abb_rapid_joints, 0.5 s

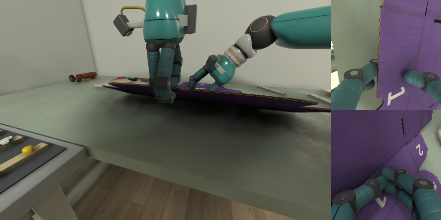R joints 89 41 -58 73 99 -57 -14, 611 26 820, 7 67 -74, 56 59 58, 0, tips 0 -4 144, 12 2 146, -12 3 147. L joints 107 54 -71 124 85 -90 -92, 415 67 876, 12 -2 -99, 99 -10 13, 27, tips 0 34 131, 12 2 148, -12 -22 129. Torso joints 395. Base. Head 13 25. Camera 186 21 953, 88 20 -42, 23 -97 0
T_ROB_R: MoveAbsJ [89.4,40.7,-58.2,73.2,99.4,-57.3,-13.8], vmax, fine, tool0;
T_ROB_R: g_MoveTo 0.0;
T_ROB_R: Set_thumb [0.0,-4.4,144.2];
T_ROB_R: Set_index [11.5,2.0,146.3];
T_ROB_R: Set_middle [-11.5,3.3,146.9];
T_ROB_L: MoveAbsJ [106.7,53.5,-70.7,123.8,85.0,-89.5,-91.7], vmax, fine, tool0;
T_ROB_L: g_MoveTo 26.6;
T_ROB_L: Set_thumb [0.0,33.7,130.9];
T_ROB_L: Set_index [11.5,2.0,147.6];
T_ROB_L: Set_middle [-11.5,-21.9,128.7];
Set_torso [395.0];
Set_base [0.0,0.0,0.0];
Set_head [13.1,25.0];

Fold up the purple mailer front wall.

T_ROB_R: MoveAbsJ [91.5,43.0,-59.5,80.2,98.7,-57.1,-6.6], vmax, fine, tool0;
T_ROB_R: Set_thumb [0.0,-2.7,143.6];
T_ROB_R: Set_index [11.5,0.9,145.3];
T_ROB_R: Set_middle [-11.5,0.6,144.8];
T_ROB_L: MoveAbsJ [102.8,52.5,-73.6,125.4,79.5,-87.4,-89.8], vmax, fine, tool0;
T_ROB_L: g_MoveTo 26.5;
T_ROB_L: Set_thumb [0.0,33.6,130.6];
T_ROB_L: Set_index [11.5,2.6,147.1];
T_ROB_L: Set_middle [-11.5,-22.0,128.8];
Set_base [-0.1,-0.1,0.0];
